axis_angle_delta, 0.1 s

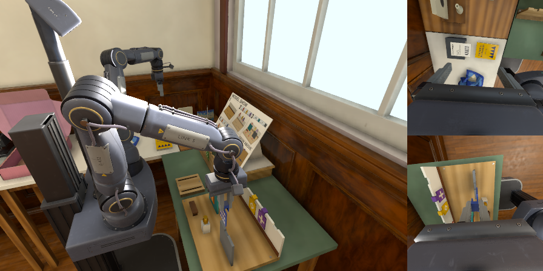R 378 -340 216, 1 1 -100, -100 0 -1, 16. L 312 559 323, 0 0 -100, 0 -100 0, 110. Base. Camera 190 -758 719, 25 83 -49, 95 -31 -3

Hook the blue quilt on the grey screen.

right position: -0.5 -1.7 -2.5; rotation: -0.96 0.27 -0.06 0.3; gripper: 1.2
left position: 0.0 0.0 0.0
base: 0.0 0.0 0.0
